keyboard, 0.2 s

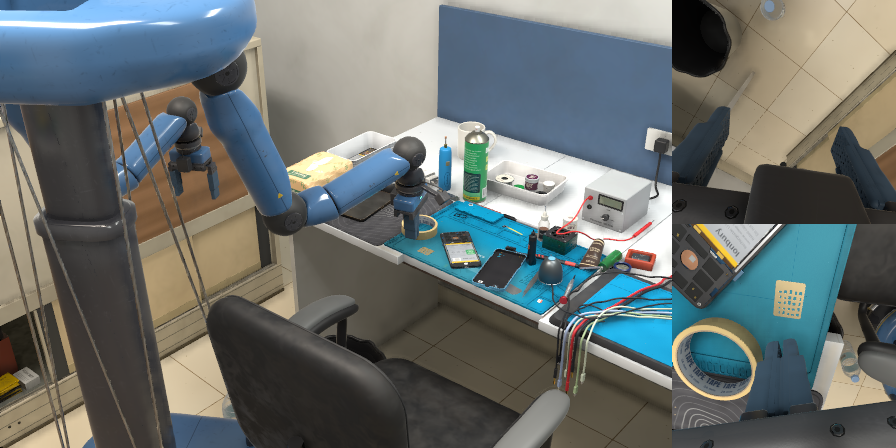R 139 981 1704, 4 99 12, -45 13 -88, 3. L -404 943 1894, 4 100 2, -95 3 31, 94. Base. Camera 1774, -2 49 87, 100 4 0

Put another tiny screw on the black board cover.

R> d7 r2 w1 i5 e19 j3 z3
